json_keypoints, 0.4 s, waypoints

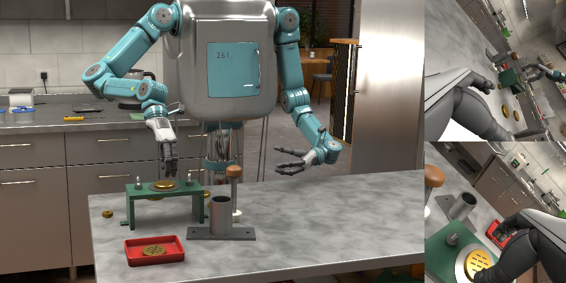R 491 -366 152, 5 -1 -100, 100 -8 5, 68, tips 15 5 125, 21 89 126, 4 88 125. L 326 69 97, -37 -92 13, -87 39 31, 96, tips 15 12 123, 21 -106 124, 4 -106 125. Base. Camera 1804 -780 556, -90 37 -23, 38 92 1
{"right": {"points": [485.4, -365.2, 272.0, 447.1, -362.7, 150.0, 535.1, -369.6, 154.2], "thumb": [14.9, 5.3, 124.7], "index": [21.0, 88.8, 125.7], "middle": [3.7, 88.4, 125.5]}, "left": {"points": [370.3, 179.7, 81.7, 275.5, 92.1, 115.0, 376.0, 46.6, 79.0], "thumb": [15.1, 11.9, 123.1], "index": [21.2, -105.6, 124.3], "middle": [4.1, -106.2, 125.3]}, "base": [0.0, 0.0, 0.000]}

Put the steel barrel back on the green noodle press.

{"right": {"points": [530.4, -277.3, 295.1, 516.0, -305.5, 169.2, 607.4, -274.5, 190.6], "thumb": [15.0, -0.4, 124.6], "index": [21.0, 94.1, 125.5], "middle": [3.8, 93.9, 125.4]}, "left": {"points": [370.3, 180.0, 81.6, 275.5, 92.4, 114.9, 376.0, 46.9, 78.9]}, "base": [-0.1, -0.1, 0.000]}
